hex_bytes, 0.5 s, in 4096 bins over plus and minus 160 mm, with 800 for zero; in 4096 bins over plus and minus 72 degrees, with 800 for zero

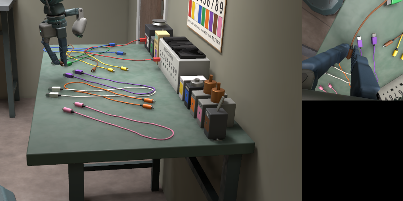R -306 453 1524, 9 99 5, 85 -10 51, 11. Base. Camera 520, 1 36 93, 100 -4 0

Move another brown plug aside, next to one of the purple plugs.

7AC6CFA58816802830FFF800800800
